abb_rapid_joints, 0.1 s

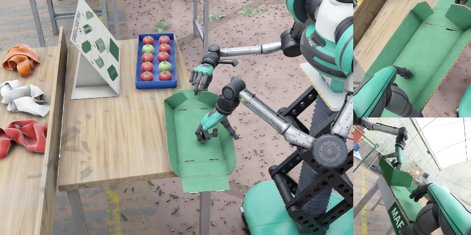R joints -7 25 11 91 108 -67 -92, 422 -231 2, 36 58 -73, 37 63 68, 65, tips 15 7 125, 24 87 125, 6 87 125, -10 40 66, -21 39 60. L joints 30 27 -40 110 32 -92 21, 424 84 34, -27 13 -95, -86 41 30, 96, tips 15 13 123, 24 -106 124, 7 -106 125, -10 -40 66, -21 -39 59. Torso joints 317. Base. Camera 729 1179 1003, -11 -78 -61, -99 16 -2
T_ROB_R: MoveAbsJ [-7.3,25.2,10.9,91.2,107.7,-67.4,-91.6], vmax, fine, tool0;
T_ROB_R: g_MoveTo 65.2;
T_ROB_R: Set_thumb [15.0,6.9,124.7];
T_ROB_R: Set_index [24.2,87.2,125.3];
T_ROB_R: Set_middle [6.3,87.1,125.2];
T_ROB_R: Set_ring [-9.8,39.9,66.1];
T_ROB_R: Set_little [-21.4,39.2,59.8];
T_ROB_L: MoveAbsJ [30.2,26.8,-40.3,109.6,32.4,-92.4,21.0], vmax, fine, tool0;
T_ROB_L: g_MoveTo 96.0;
T_ROB_L: Set_thumb [14.6,12.8,122.7];
T_ROB_L: Set_index [23.8,-106.0,124.0];
T_ROB_L: Set_middle [6.6,-105.7,124.6];
T_ROB_L: Set_ring [-9.7,-40.2,65.7];
T_ROB_L: Set_little [-21.2,-38.8,59.3];
Set_torso [316.9];
Set_base [0.0,0.0,0.0];

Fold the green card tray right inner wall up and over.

T_ROB_R: MoveAbsJ [-7.9,26.3,11.4,95.4,107.0,-66.3,-87.5], vmax, fine, tool0;
T_ROB_R: g_MoveTo 65.7;
T_ROB_R: Set_thumb [14.9,6.9,124.7];
T_ROB_R: Set_index [23.4,86.8,125.9];
T_ROB_R: Set_middle [6.3,86.9,125.2];
T_ROB_R: Set_ring [-10.6,40.0,66.1];
T_ROB_R: Set_little [-20.9,39.5,59.5];
T_ROB_L: MoveAbsJ [29.3,27.2,-40.9,108.7,31.9,-91.4,20.7], vmax, fine, tool0;
T_ROB_L: g_MoveTo 95.9;
T_ROB_L: Set_thumb [14.6,12.3,122.8];
T_ROB_L: Set_index [23.5,-106.8,123.8];
T_ROB_L: Set_middle [6.0,-107.4,124.4];
T_ROB_L: Set_ring [-9.9,-39.5,65.8];
T_ROB_L: Set_little [-20.9,-38.9,59.3];
Set_base [0.0,-0.2,0.0];
